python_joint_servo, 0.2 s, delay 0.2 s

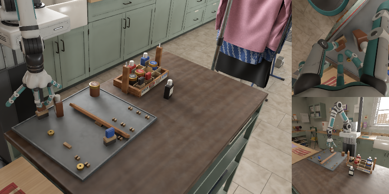R joints 27 25 135 0 20 -17, 376 -162 972, 0 0 -100, 98 -18 -1, 27, tips 0 -22 147, 109 -35 132, 13 17 146, -12 17 147, -113 -36 129. Torso joints 822. Base. Camera 1215 -725 1683, -43 70 -57, 82 57 9
arm.servo_j([0.476, 0.437, 2.364, 0.008, 0.345, -0.303])
arm.gripper.move(0.027)
arm.move_thumb(0.000, -0.022, 0.147)
arm.move_index(0.109, -0.035, 0.132)
arm.move_middle(0.013, 0.017, 0.146)
arm.move_ring(-0.012, 0.017, 0.147)
arm.move_little(-0.113, -0.036, 0.129)
torso.move(0.822)
base.move(0.000, 0.000, 0.000)

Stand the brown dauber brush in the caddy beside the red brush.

arm.servo_j([0.477, 0.507, 2.351, 0.012, 0.290, -0.308])
arm.gripper.move(0.022)
arm.move_thumb(0.000, -0.018, 0.147)
arm.move_index(0.113, -0.037, 0.129)
arm.move_middle(0.011, 0.015, 0.146)
arm.move_ring(-0.010, 0.015, 0.147)
